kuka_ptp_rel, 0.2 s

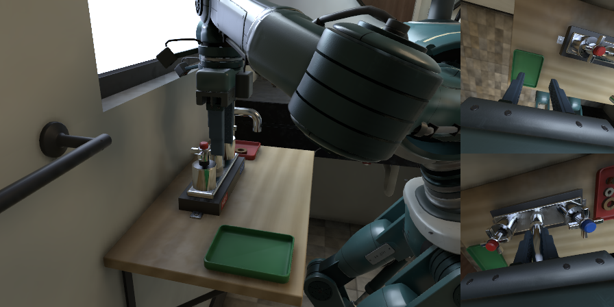R joints 101 3 -92 79 -78 90 -105, 445 59 139, -1 0 -100, 1 -100 0, 18. L joints 111 62 -90 118 -72 102 -122, 372 258 195, -1 0 -100, 0 -100 0, 46. Torso joints 343. Base. Camera 229 762 392, 23 -89 -38, -97 -26 1

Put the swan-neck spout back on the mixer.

R: PTP_REL {A1 1.23, A2 0.27, A3 0.98, A4 0.13, A5 0.91, A6 1.22, A7 0.04}
R: GRIP(0.0)
L: PTP_REL {A1 0.16, A2 0.06, A3 0.10, A4 0.30, A5 0.12, A6 0.07, A7 0.26}
